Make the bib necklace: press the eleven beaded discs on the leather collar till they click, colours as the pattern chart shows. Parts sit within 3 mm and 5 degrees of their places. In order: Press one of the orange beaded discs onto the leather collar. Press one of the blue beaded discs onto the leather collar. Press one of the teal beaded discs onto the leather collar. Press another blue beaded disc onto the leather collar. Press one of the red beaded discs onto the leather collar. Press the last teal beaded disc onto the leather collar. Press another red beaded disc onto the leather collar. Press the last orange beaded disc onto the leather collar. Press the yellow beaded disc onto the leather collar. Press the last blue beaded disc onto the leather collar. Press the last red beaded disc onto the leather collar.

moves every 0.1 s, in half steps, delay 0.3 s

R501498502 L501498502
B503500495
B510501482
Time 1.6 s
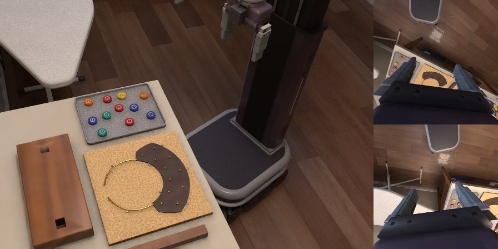C549 R501678527499600499565500424094e510553538 L547668456501600501565500424094e570548476

B519502465
B528502449
B535502438
B538502433
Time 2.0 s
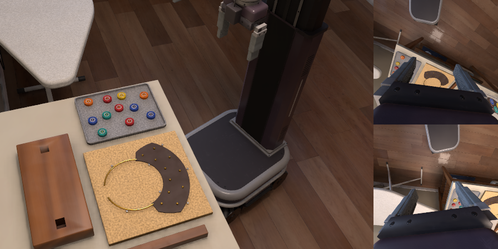C549 R498678529499600499561500421094e507553539 L540667456500600500561500421094e564548474

B537502433
B534501438
B528501449
B520501465
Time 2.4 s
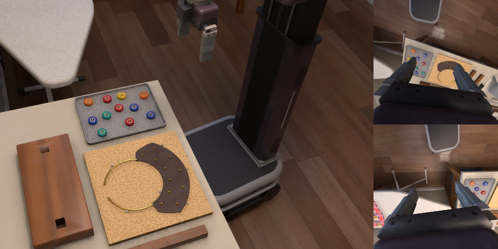C549 R482678535500600500545500411094e494553544 L511668455501600501545500411094e538548469

B509501483
hold
hold
hold
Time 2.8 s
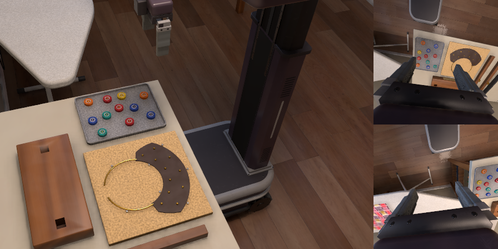C549 R474678541500600500535500406094e488553548 L494668458501600500535500406094e523547469

hold
hold
hold
hold
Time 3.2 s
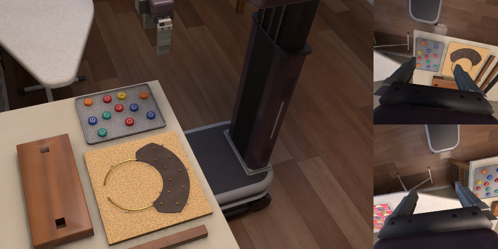C549 R476678541499600500535500406094e488553548 L496667458501600500535500406094e524547469

hold
hold
hold
L498514507500500500460
